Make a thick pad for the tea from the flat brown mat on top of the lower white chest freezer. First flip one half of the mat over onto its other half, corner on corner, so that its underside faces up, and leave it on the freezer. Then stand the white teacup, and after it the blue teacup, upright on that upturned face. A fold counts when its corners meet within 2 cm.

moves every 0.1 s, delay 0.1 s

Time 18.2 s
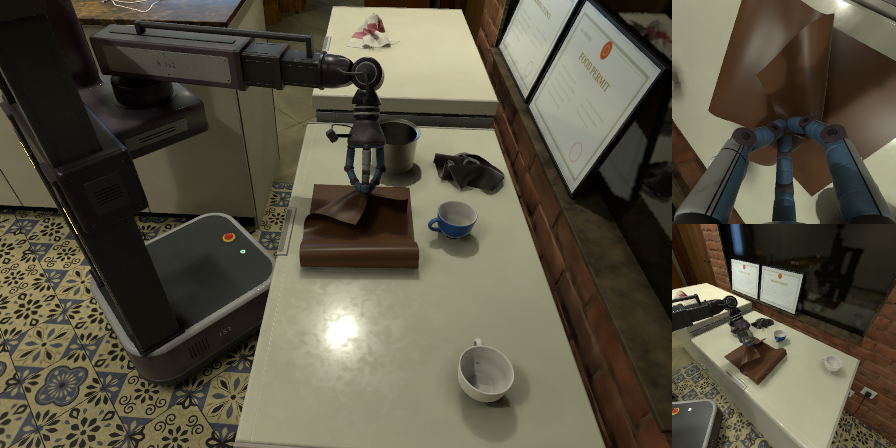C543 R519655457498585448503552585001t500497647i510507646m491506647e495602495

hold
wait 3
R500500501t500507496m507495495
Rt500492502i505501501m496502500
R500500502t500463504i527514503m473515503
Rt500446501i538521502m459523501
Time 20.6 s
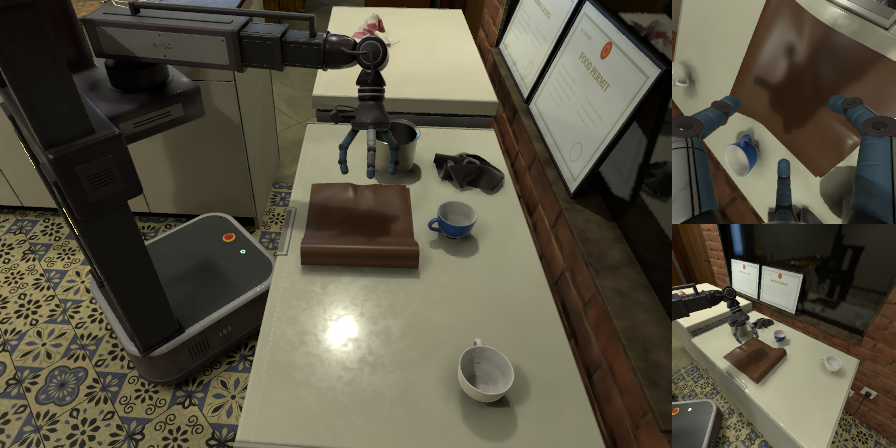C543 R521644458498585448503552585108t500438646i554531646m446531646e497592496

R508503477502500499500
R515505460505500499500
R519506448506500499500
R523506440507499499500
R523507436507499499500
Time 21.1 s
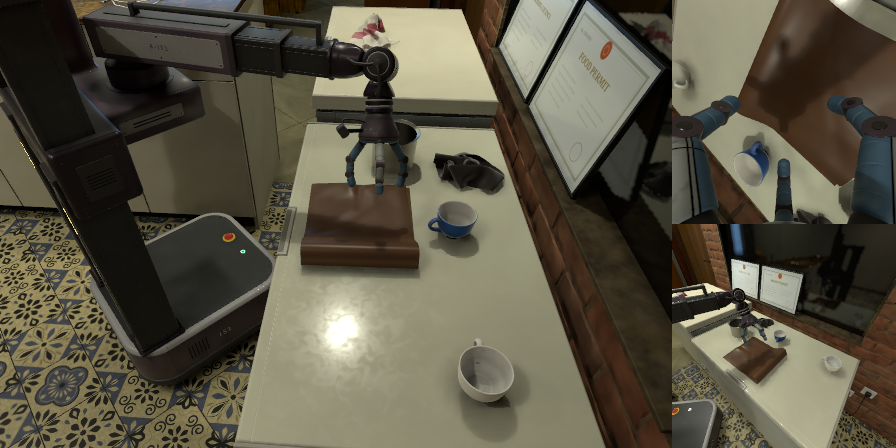C543 R526646445499588453503547588108t500438646i554531646m446531646e501592485

R523507436508499498500
R523506436508500498500
R523506436508500498500
R524505436507500499500
R524505436507499499500
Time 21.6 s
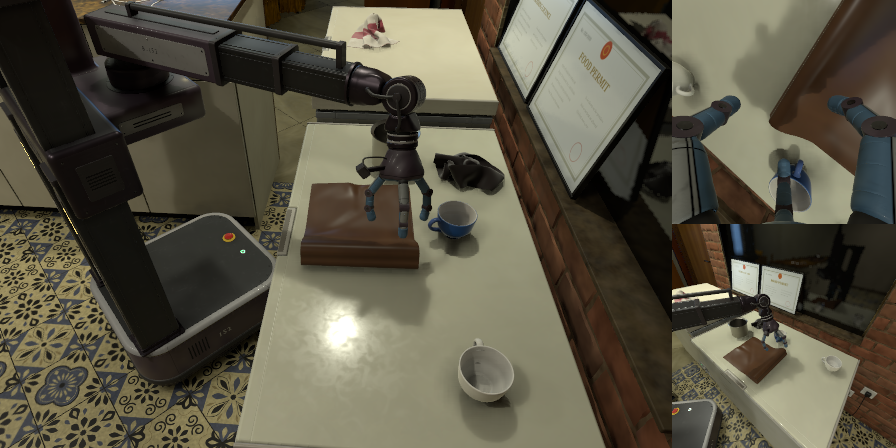C543 R535649419502593463503537593108t500438646i554531646m446531646e511592456

R524505436507499499500
R523505436507499499500
R523504436507500498500
R523504437507500498500
R523503437508500498500
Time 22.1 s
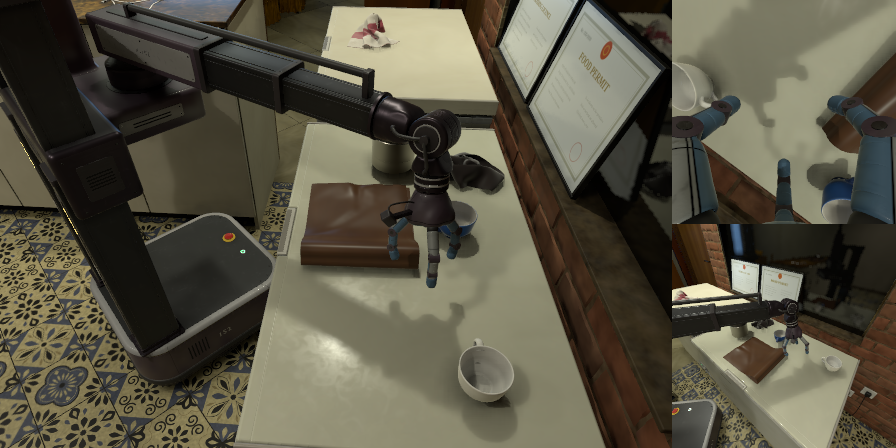C543 R545651392503596473503527596108t500438646i554531646m446531646e521592426

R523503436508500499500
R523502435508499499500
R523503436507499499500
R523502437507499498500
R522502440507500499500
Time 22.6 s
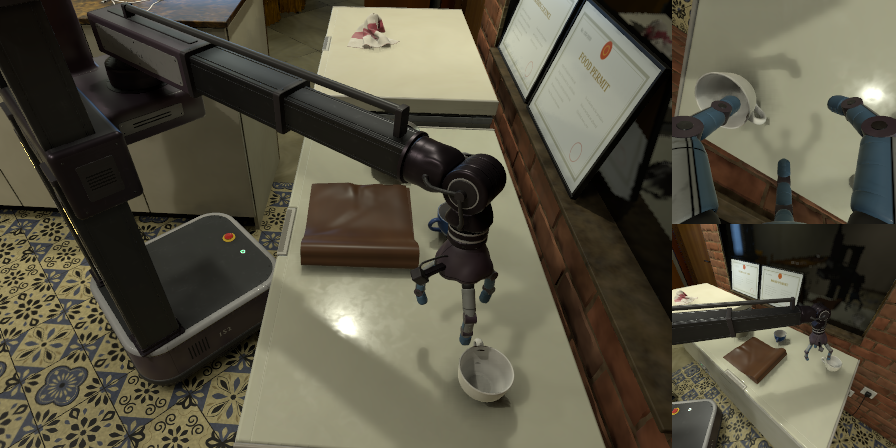C543 R555652365505599485503515599108t500438646i554531646m446531646e531592394

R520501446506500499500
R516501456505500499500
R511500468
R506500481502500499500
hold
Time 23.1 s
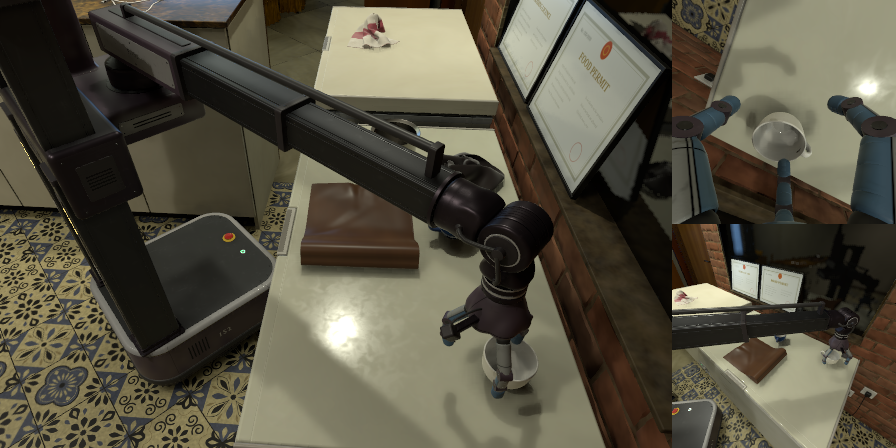C543 R562653346507599492503508600108t500438646i554531646m446531646e539592369

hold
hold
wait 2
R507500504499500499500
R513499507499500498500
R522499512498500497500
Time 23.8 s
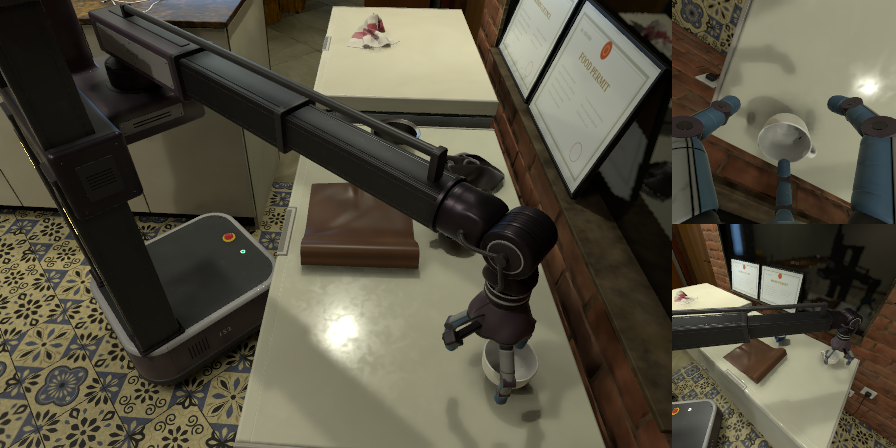C543 R562653345507599493503507600108t500438646i554531646m446531646e540592367

R526499514497500496500
R525499514497500496500
R520499512
R512499507499500498500
hold
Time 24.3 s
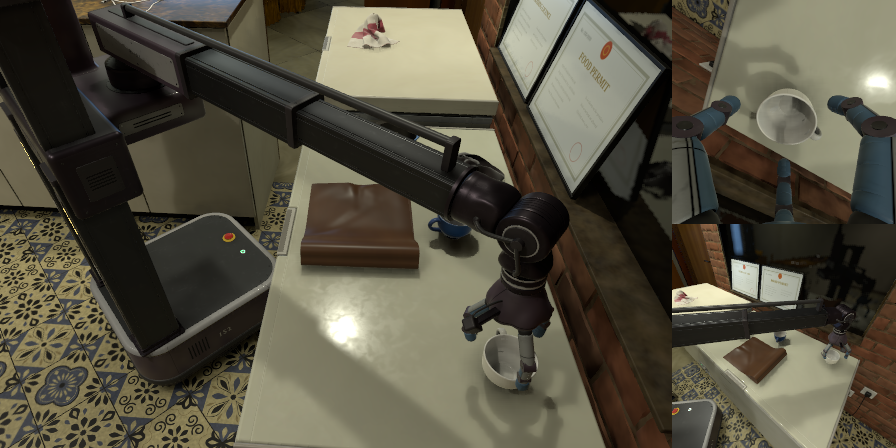C543 R572653350512599489503510599108t500438646i554531646m446531646e546592373

hold
hold
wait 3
R500505500e500505501
R500514500e500514501
R500523500e501523501
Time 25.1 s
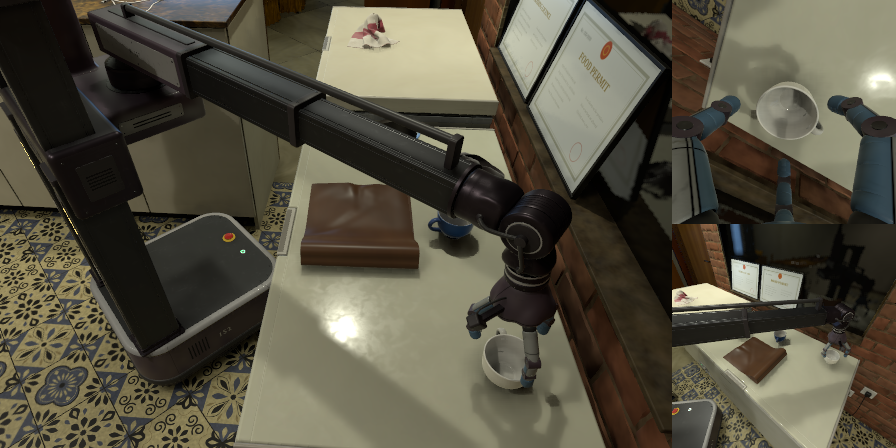C543 R573652350513599489503511599108t500438646i554531646m446531646e547592374

R500529500e501527500
R500529500e500529501
R500524500e500524501
hold
hold
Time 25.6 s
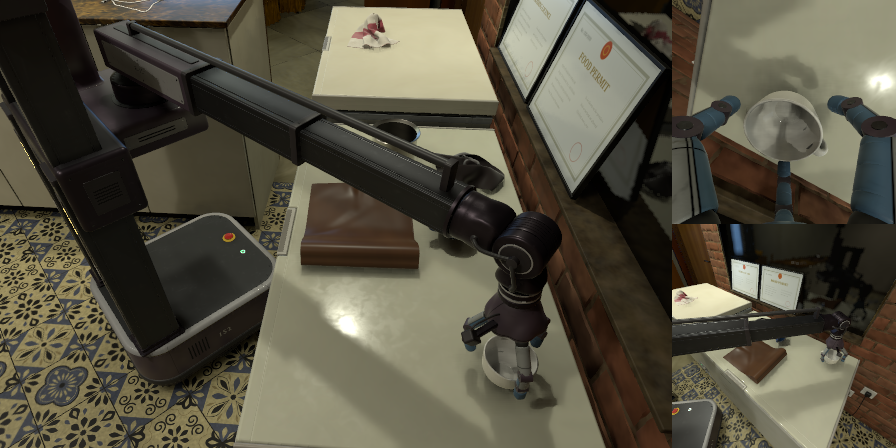C543 R573663350513599489503511599108t500438646i554531646m446531646e547602374

hold
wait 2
Rt500504500i497499500m503498500
Rt500509500i492496500m508496500
Rt500512500i489494500m511494500
Ri489494500m511494500
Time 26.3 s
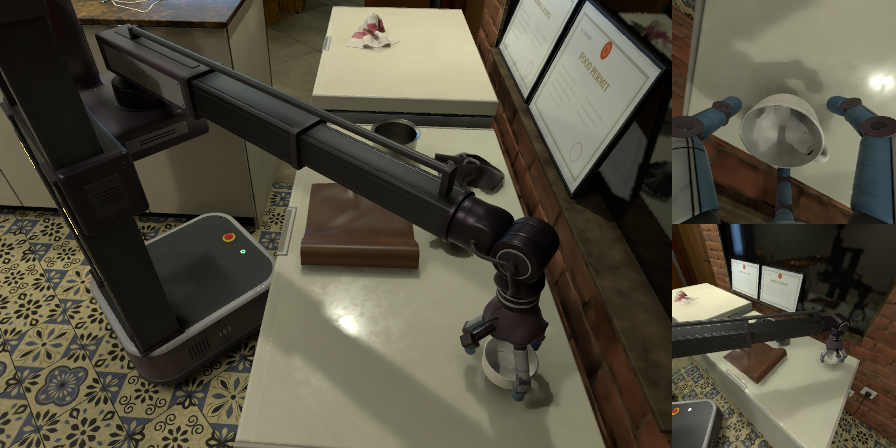C543 R573664350513599489503511599102t500441646i551530646m449529646e547604374

Rt500506500i490494500m511494500
Rt500503500i496497500m505497500
Rt500499500i496497500m499500500
Rt500502500m503498500
Rt500508500i490494499m510494499
Rt500514499i484491497m518490497
Rt500514498i483490496m519489496
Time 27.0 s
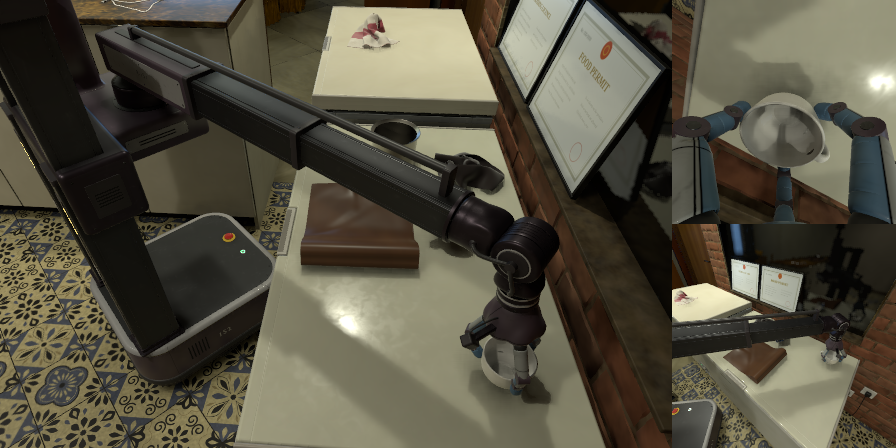C543 R573664350513599489503511599078t500451647i539523647m460523647e547604374

Ri483490496m518489496
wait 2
R500498500
R500492500e500492501
R500482500e500483501
R500472500e499475502
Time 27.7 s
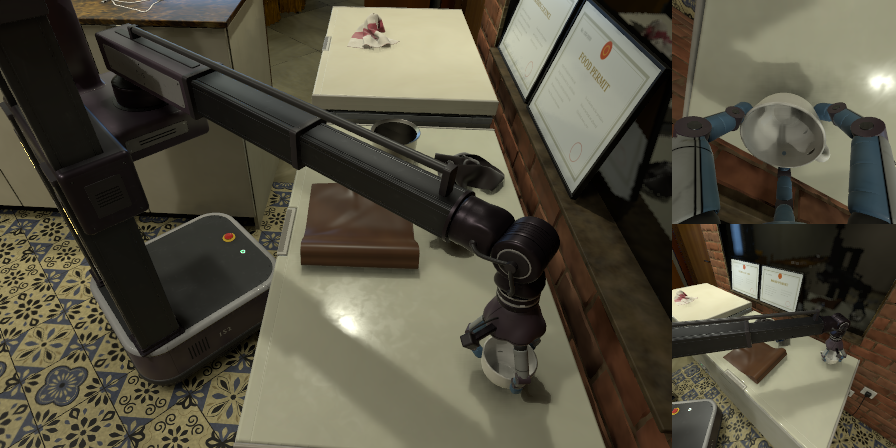C543 R573664350513599489503511599076t500452646i539523647m461523647e547603374

R500465501e498471503
R500463501e498471503
R499464501e498471502
R499467500e500471501
R500473500e502473499
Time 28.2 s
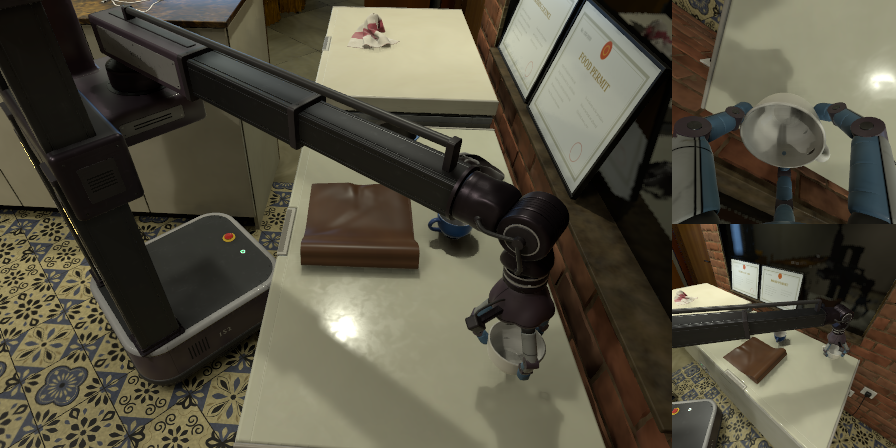C543 R573652351514598488503511599076t500452646i539523647m461523647e546592375

R500482500
hold
hold
hold
R496500511
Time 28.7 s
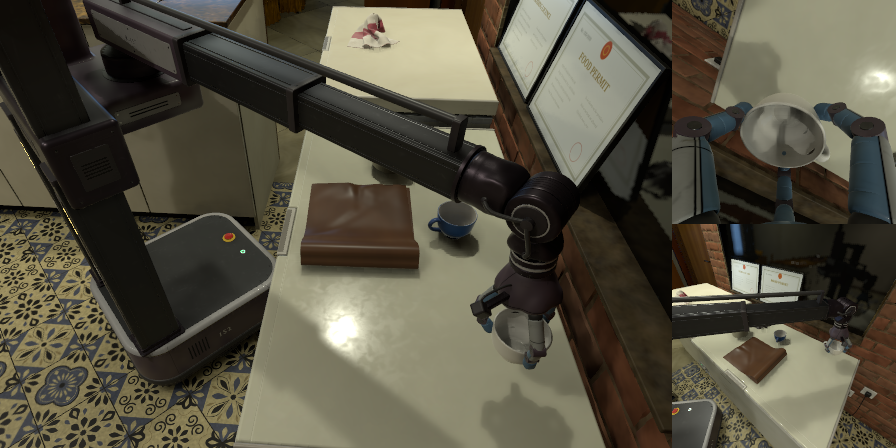C543 R573645351513599489503511599076t500452646i539523647m461523647e547585374

R491500523
R483499543
R478499556
R475499565
R474500567
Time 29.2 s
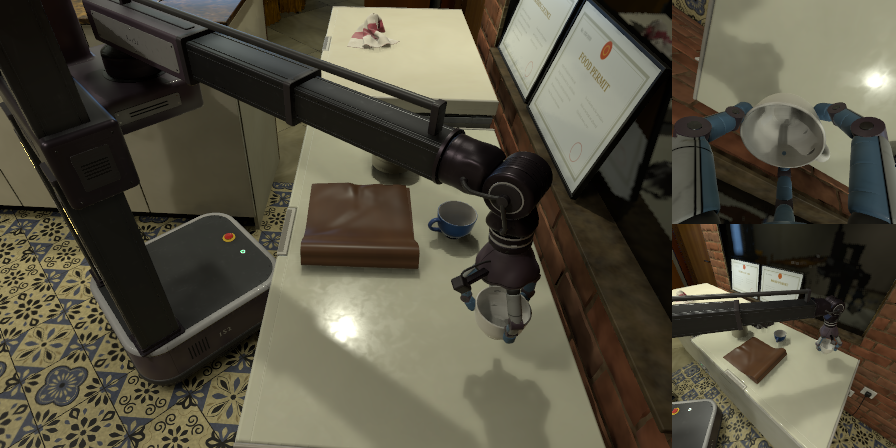C543 R568645365513599489503511599076t500452646i539523647m461523647e542585385

R473500567
R474500568
R474500568
R474500568
R473500567
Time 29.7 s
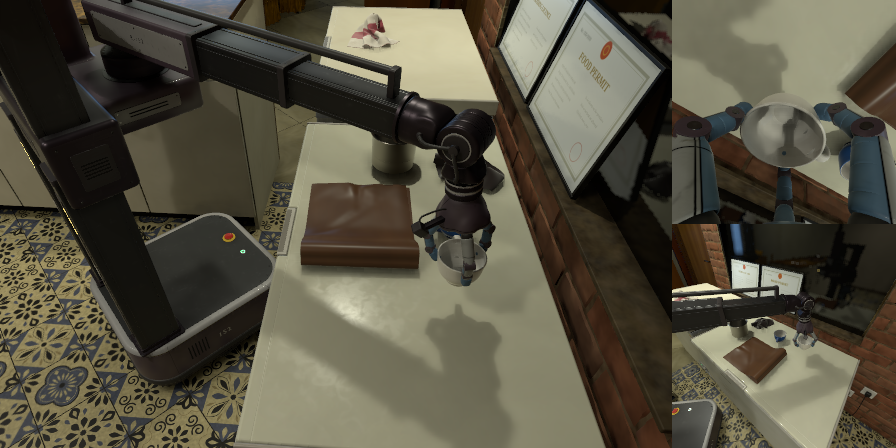C543 R557645393513599489503511599076t500452646i539523647m461523647e530585412

R473500567i482491496
R473500567
R474500567
R474500567
R474500568
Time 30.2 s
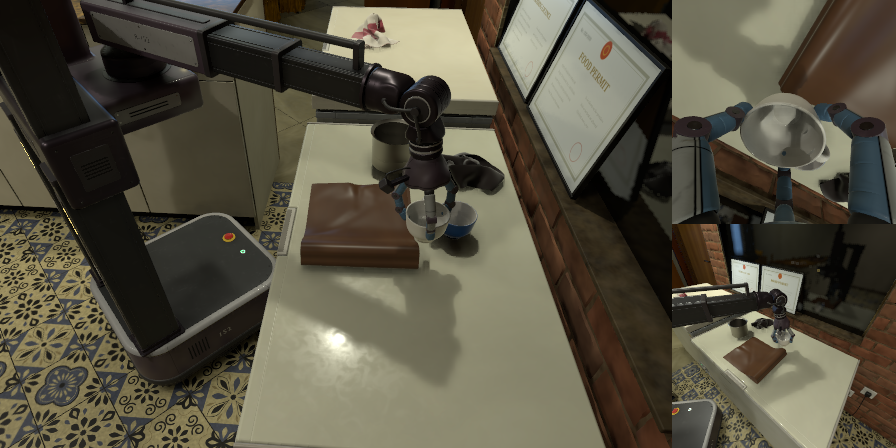C543 R546645421513599489503511599076t500452646i539523647m460523647e518585438

R474500568
R474500567
R475500563
R477500557
R482500546
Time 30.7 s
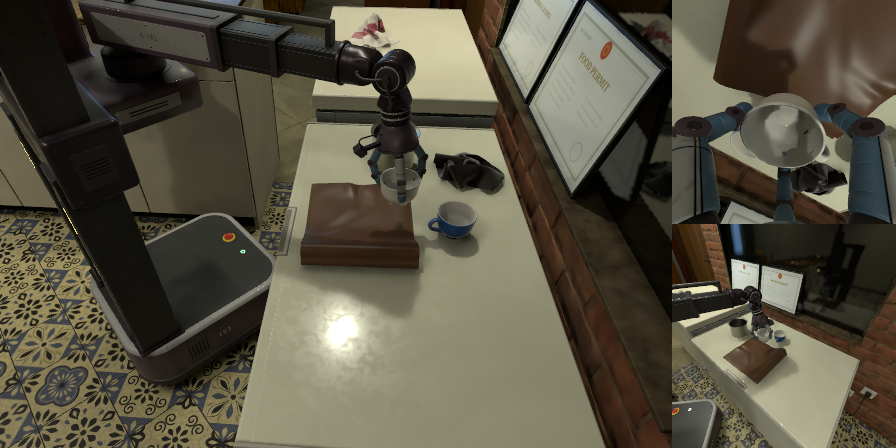C543 R536645449513598489503511599076t500452646i539523647m460523647e506585464

R486500534
R492500521
hold
hold
hold
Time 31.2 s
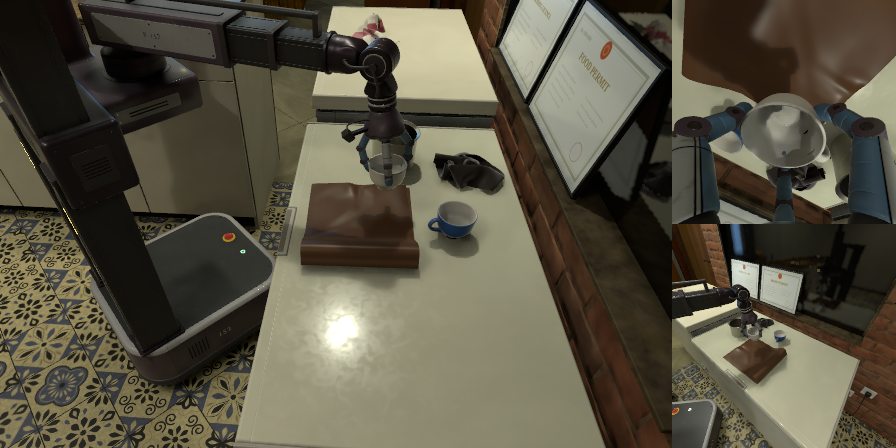C543 R531645461513599489503511599076t500452646i539523647m460523647e500585477

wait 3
R500505500e500505500
R500513500e500513500
R500523500e501522500
R500531500e502527500
R500535500e502529499
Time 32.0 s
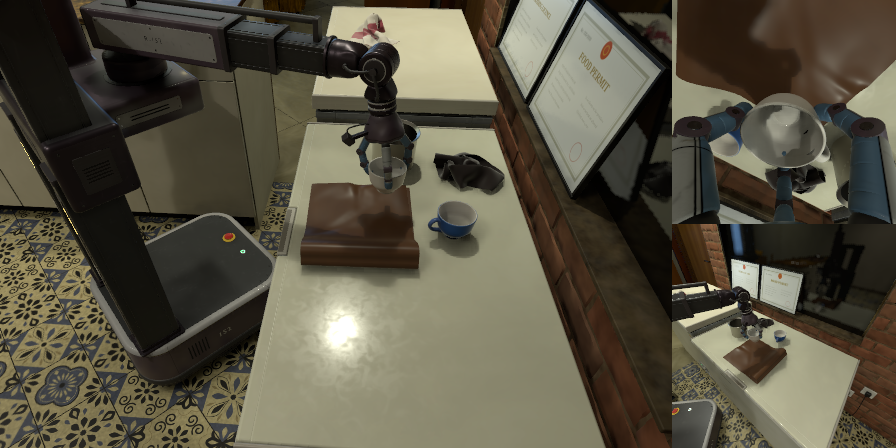C543 R531649461513599489503511599076t500452646i539523647m460523647e500588476

R500534500i483490496m518490496e502529499
R500533500e501529500
R500529500e499529501
R500521500e499522501
hold
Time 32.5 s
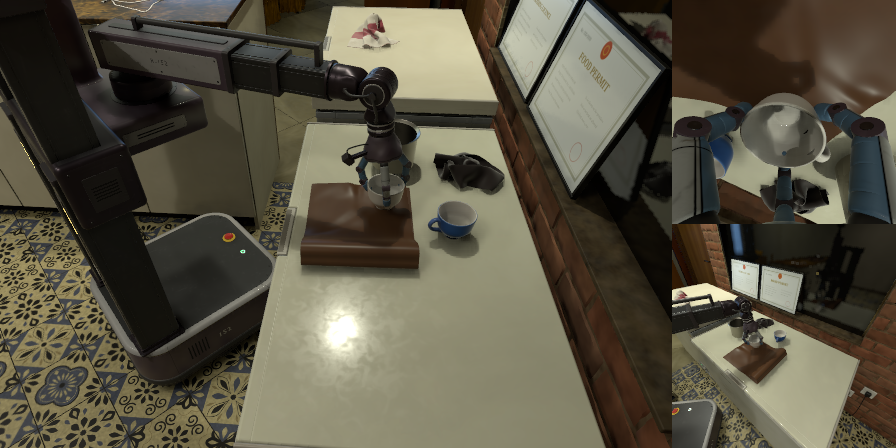C543 R531661461513599489503510599076t500452646i539523647m461524647e500600476

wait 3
Rt500511499m517491496
Rt500505500i492495499m509495499
R500500501t500499500i500500501m500500501
Ri501501500m499501500
Rt500499500i501501500m499501500
Rt500498500i502501500m498501500
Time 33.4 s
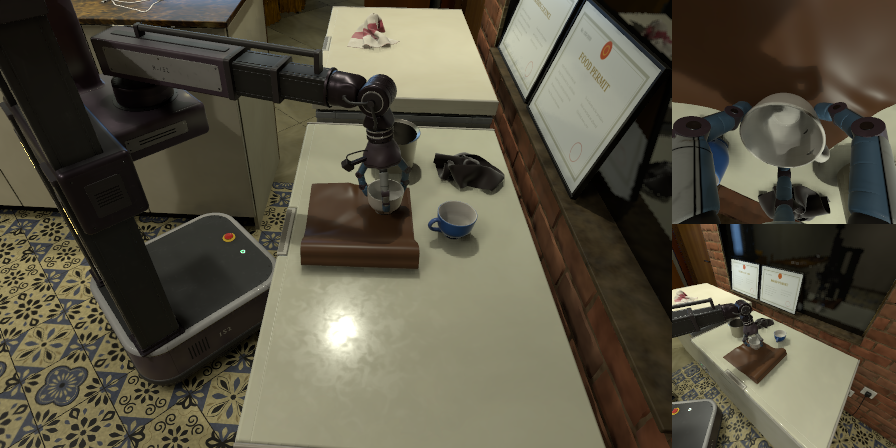C543 R531664461513599489503511599079t500450646i540523647m459524647e500603476

Rt500497500i503502500m497501500
Rt500491500i509505500m492505500
Rt500488500i512507500m488506500
Rt500491500
hold
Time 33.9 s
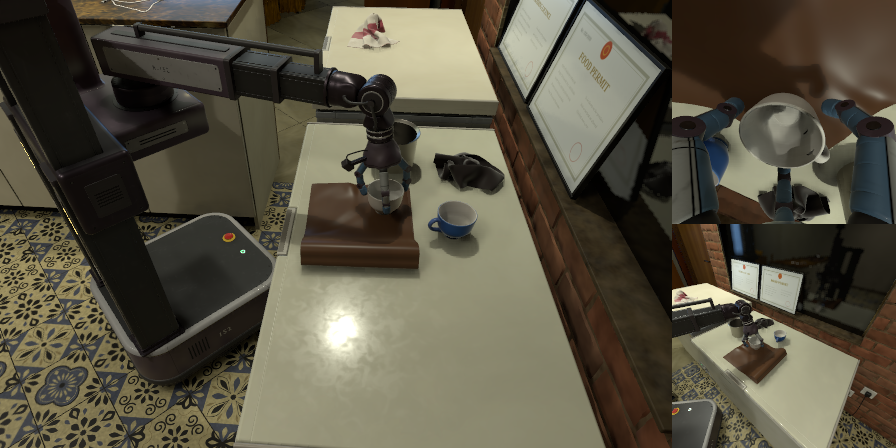C543 R531664461513599489503511599101t500440647i550529647m450529647e500603477

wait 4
R500498500
R500491500e501491501
R500482500e500482501
R500473500e500475501
R500469500e500472501
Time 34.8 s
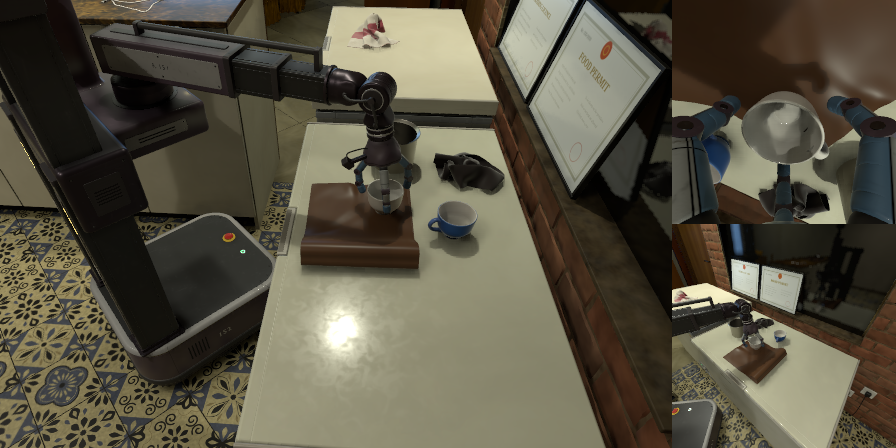C543 R531662461513599489503511599107t500438646i553531647m446531647e500601477

R500471500e501471501
R500478500e501478500
hold
hold
hold
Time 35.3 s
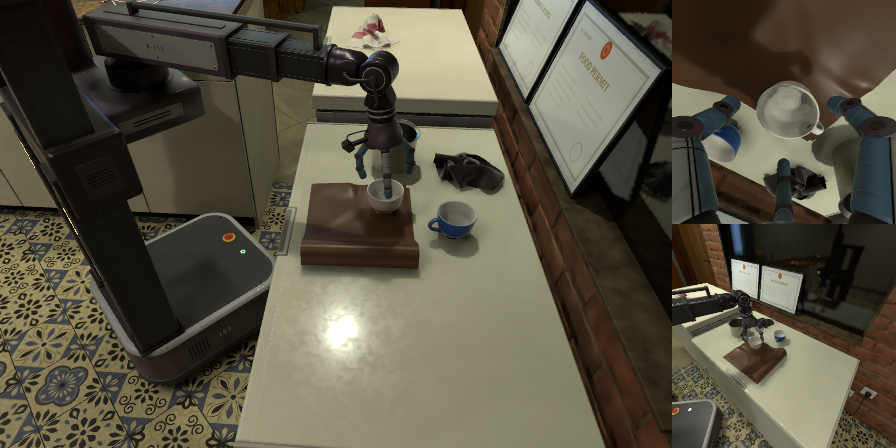C543 R531651461513599489503511599108t500438646i553531647m446531647e500591477

R510500495500500501500
R522501488501500502500
R539501478503500504500
R551502471505500505500
R559501467505500506500
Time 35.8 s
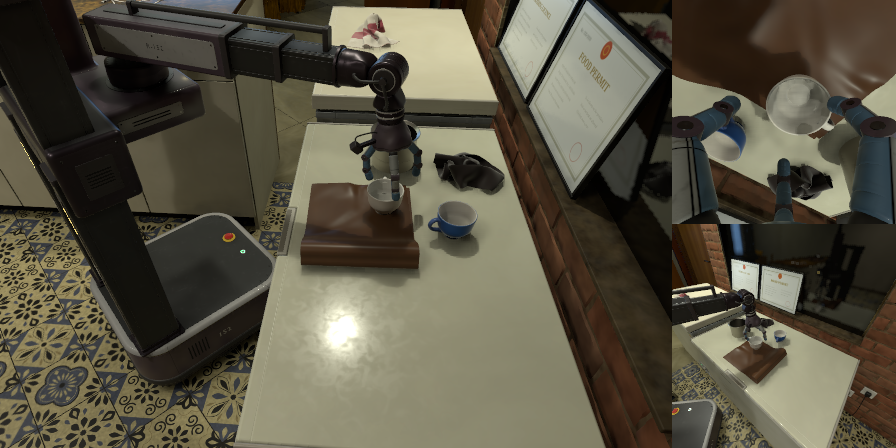C543 R537652458511599490503510599108t500438646i553531647m446531647e507591473

R561501466505500506500
R557501467505500505500
R552501470504500505500
R542500476503500504500
R532500483502500503500
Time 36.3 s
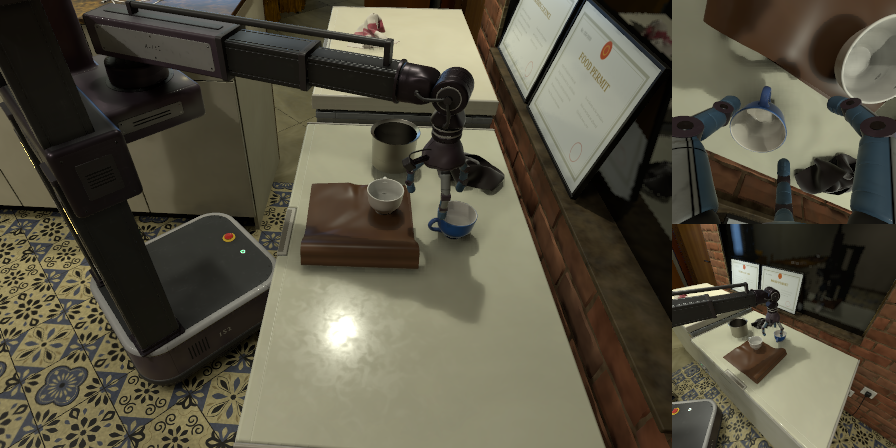C543 R561652444503600498503502600108t500438646i553531647m446531647e536591456

R519500490
hold
hold
hold
R502500501
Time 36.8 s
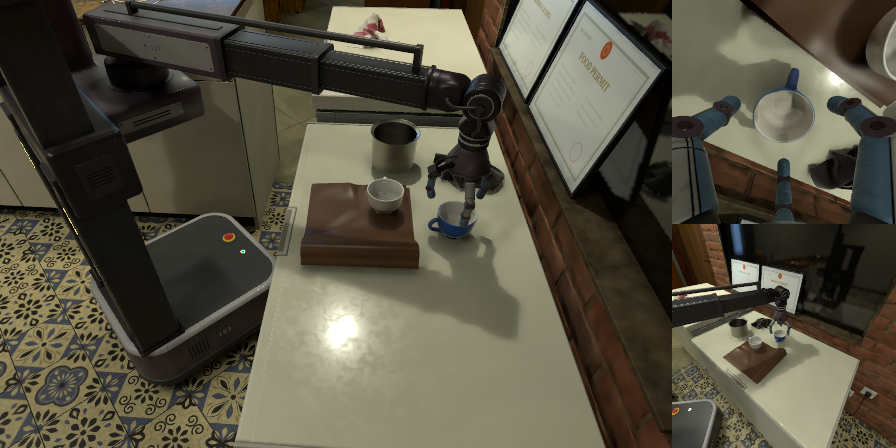C543 R569652440500600500503500600108t500438646i553531647m446531647e546591450

R504500503
hold
hold
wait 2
R501502500
R501509500e501509499
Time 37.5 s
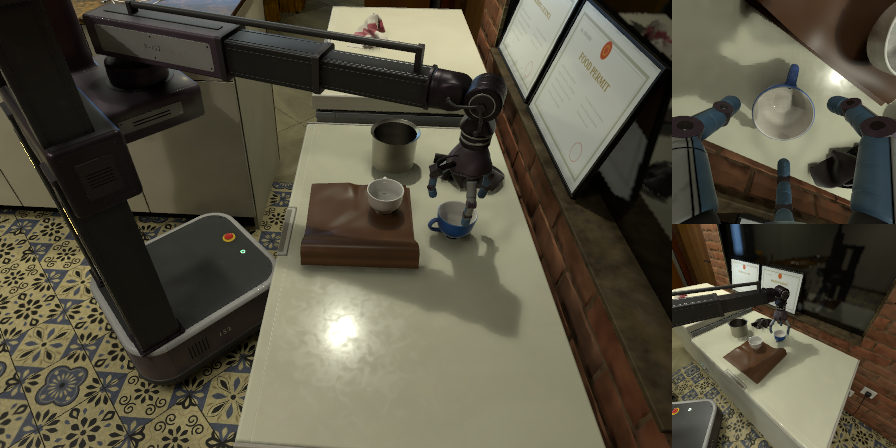C543 R570652440500600499503501600108t500438646i553531647m446531647e547591451

R500518500e501518499
R500527500e500525499
R500530500e500528499
R500528500e501528499
R500520500e500520499
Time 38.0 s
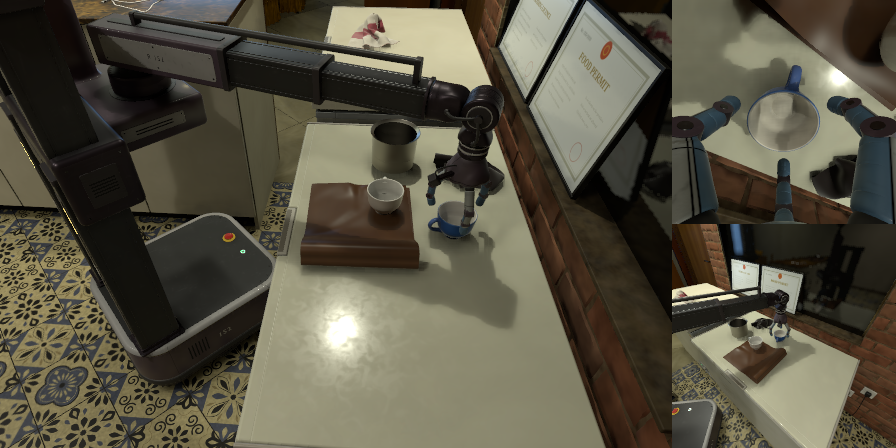C543 R570659440500600499503501600108t500438646i553531647m446531647e547598451

hold
hold
hold
Rt500507500i499499500m501500500
Rt500512500i494496500m506497500
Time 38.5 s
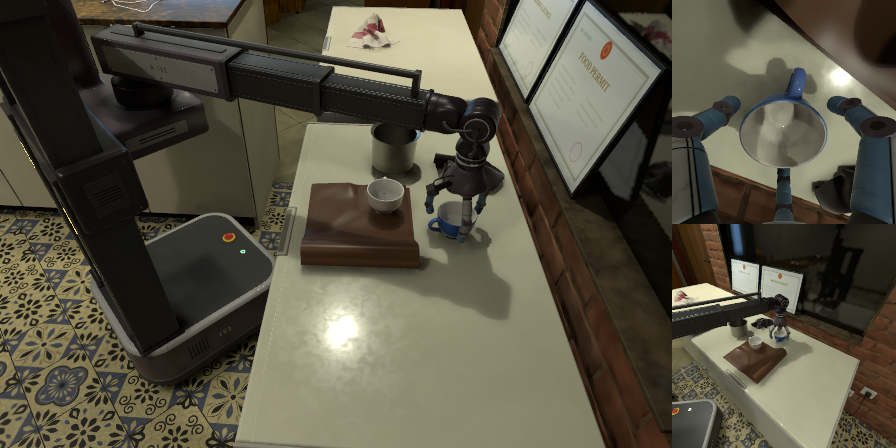C543 R570664440500600499503501600107t500438646i553531647m446531647e547603450

Rt500515500i491494500m510495500
Rt500508500i491494500m510495500
Ri490494500m510495500
Rt500489500i491495500m510494500
Rt500496500i496498499m504497499
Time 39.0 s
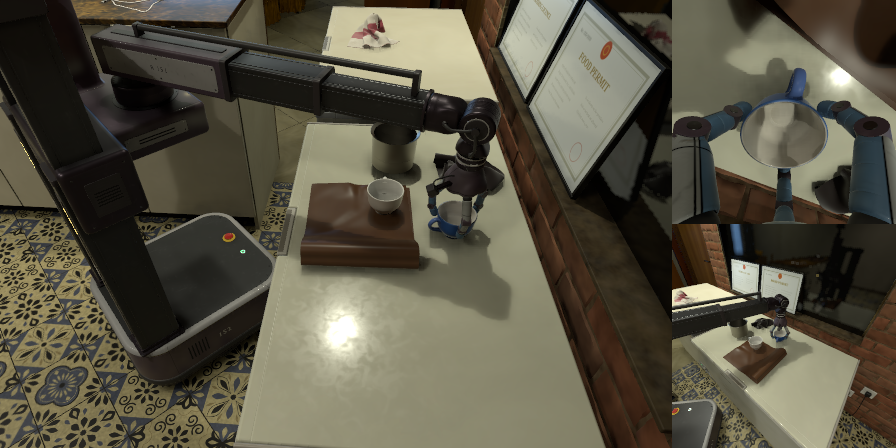C543 R570664440500600499503501600081t500451647i542524647m458525647e547603450

Rt500507499i488493498m511493498
Rt500517498i482490496m517491496
Rt500515498i482490496m518491496
Ri482491496m518491496
hold
Rt500511499
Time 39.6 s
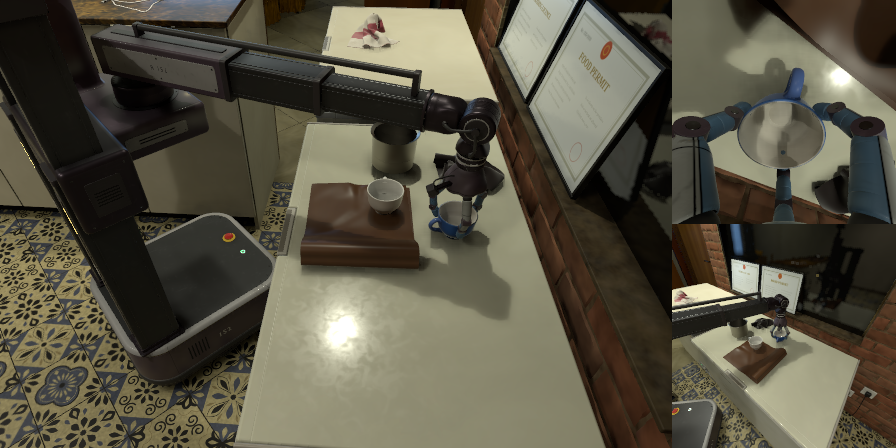C543 R570664440500600499503500600075t500451646i539522646m461521646e547603450

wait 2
R500498500
R500493500e500493500
R500484500e500484500
R500474501e500477500
R500465501e500472500
R500463501e500471500
R500463500e500471499
